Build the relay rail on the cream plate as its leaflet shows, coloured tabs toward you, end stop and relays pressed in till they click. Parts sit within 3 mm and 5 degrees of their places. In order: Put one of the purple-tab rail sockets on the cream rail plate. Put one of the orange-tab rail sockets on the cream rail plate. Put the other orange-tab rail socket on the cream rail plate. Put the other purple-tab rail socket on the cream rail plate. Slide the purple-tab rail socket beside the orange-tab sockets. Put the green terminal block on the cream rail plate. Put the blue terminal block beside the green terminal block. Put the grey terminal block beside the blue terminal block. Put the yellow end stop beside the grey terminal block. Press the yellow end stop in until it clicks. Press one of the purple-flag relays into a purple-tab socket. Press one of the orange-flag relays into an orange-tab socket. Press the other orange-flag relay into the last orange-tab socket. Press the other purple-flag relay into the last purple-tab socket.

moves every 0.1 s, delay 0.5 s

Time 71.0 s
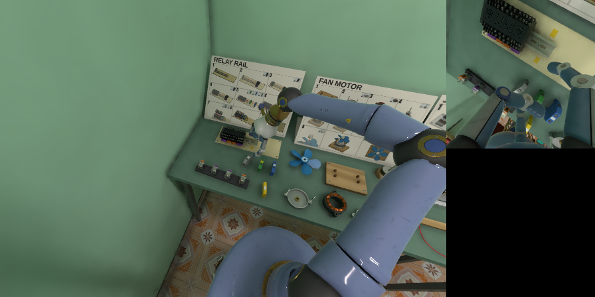C553 R533650371468594514587534466081t500528601i551529647m450529646e595571299 E520553

R503507495
R501505499
R500502500
hold
hold
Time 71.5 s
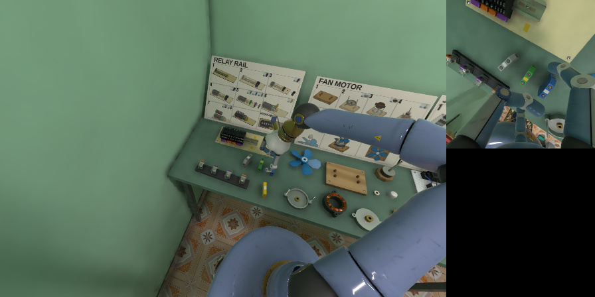C553 R541652355470594513587533463081t500528602i551529647m450529646e602565285 E520553

hold
R498504500
R497509501
R494516502
R493521503500499500500t500500499
R493520503
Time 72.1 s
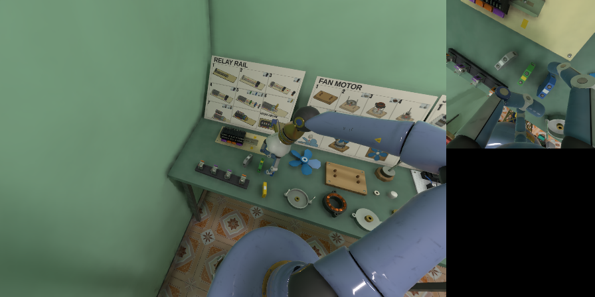C553 R541653355470594513587533463081t500528602i551529647m450529646e603566284 E520553

R495515502t500500501
R497510501t500500501
R498507501
R499504500
hold
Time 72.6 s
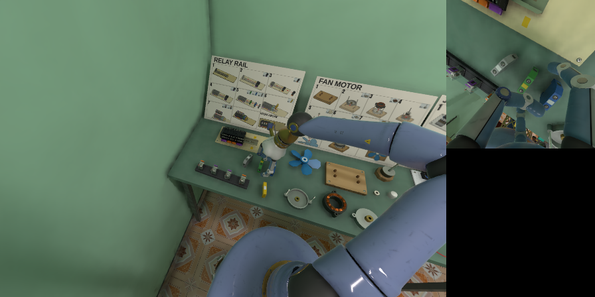C553 R539661356470594512587533464081t500528602i551529647m450529646e602568288 E520553

hold
hold
Rt500500499
hold
Rt500500501
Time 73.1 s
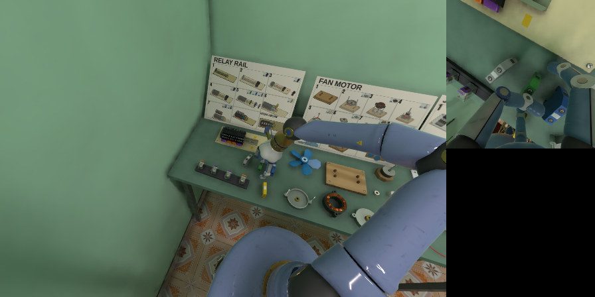C553 R537665356469594512587533464081t500528603i551529647m450529646e601570292 E520553

Rt500500501
Ri491495500m508495500
Ri485491501m515491501
Ri485492501m514492501
Ri487492501m513493501
Rt500500499i487492500m513493500
Ri487492499m513493499
Ri485493497m515493498
Ri485496497
